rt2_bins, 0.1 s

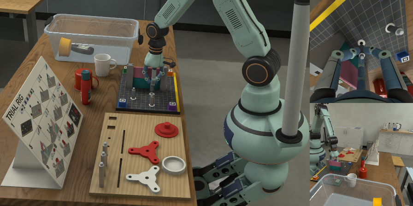R 356 -231 74, 0 1 -100, 87 50 1, 10, tips 0 -11 146, 12 7 146, -12 7 146. Base. Camera 416 1236 862, -5 -85 -52, -100 0 8

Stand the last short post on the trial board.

0 128 128 126 128 128 128 255 128 128 128 128 128 128 128 128 128 128 128 128
